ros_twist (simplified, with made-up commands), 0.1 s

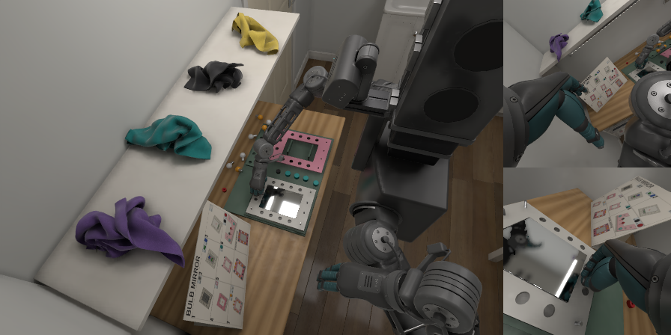R 467 -26 54, 0 0 -100, 0 100 0, 0, tips 16 41 123, 21 54 124, 4 55 125, -12 58 122. L 72 374 574, 0 0 -100, -100 0 0, 96, tips 15 12 123, 21 -106 124, 4 -106 125, -13 -107 122. Base. Camera 159 537 1250, 28 -47 -84, -93 -36 -11

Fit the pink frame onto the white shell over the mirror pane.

right_twist: {linear: {x: -0.001, y: -0.001, z: -0.021}, angular: {x: 0.00, y: 0.00, z: 0.00}}
right_gripper: {position: 0.005}
right_thumb: {thumb_x: 0.000, thumb_y: 0.000, thumb_z: 0.000}
right_index: {index_x: 0.000, index_y: 0.000, index_z: 0.000}
right_middle: {middle_x: 0.000, middle_y: 0.000, middle_z: 0.000}
right_ring: {ring_x: 0.000, ring_y: 0.000, ring_z: 0.000}
left_twist: {linear: {x: 0.000, y: 0.000, z: 0.000}, angular: {x: 0.00, y: 0.00, z: 0.00}}
left_gripper: {position: 0.096}
left_thumb: {thumb_x: 0.000, thumb_y: 0.000, thumb_z: 0.000}
left_index: {index_x: 0.000, index_y: 0.000, index_z: 0.000}
left_middle: {middle_x: 0.000, middle_y: 0.000, middle_z: 0.000}
left_ring: {ring_x: 0.000, ring_y: 0.000, ring_z: 0.000}
cmd_vel: {linear: {x: 0.000, y: 0.000}, angular: {z: 0.00}}
